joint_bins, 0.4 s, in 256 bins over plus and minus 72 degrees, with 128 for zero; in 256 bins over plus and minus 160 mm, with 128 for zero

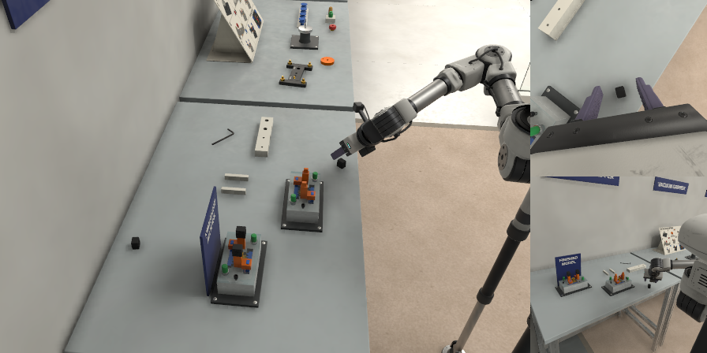R joints 88 99 -97 136 -128 80 95, 655 -209 59, 47 -40 -79, -64 -76 1, 60. Torso joints 624. Base. Camera 646 992 952, 15 -75 -64, -98 -20 0

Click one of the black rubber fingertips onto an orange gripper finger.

129 125 123 128 122 123 125 85 128 128 128 128
